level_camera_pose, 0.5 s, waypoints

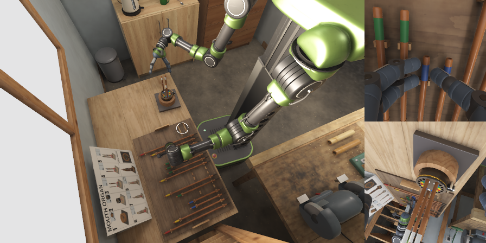R -155 975 872, 1 73 -68, 82 38 43, 126, tips 0 -75 146, 12 74 147, -12 74 147. L -65 1109 314, 0 100 0, -38 0 92, 12, tips 0 15 146, 12 -14 147, -12 -14 147. Base. Camera 1911, 0 90 45, 100 0 0
R461744468501573432582538543126t500500500i500500500m500500500 L484777329500600500462500592012t500500500i500500500m500500500 B500500500

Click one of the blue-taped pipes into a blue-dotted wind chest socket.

L484780329500600500462500592012
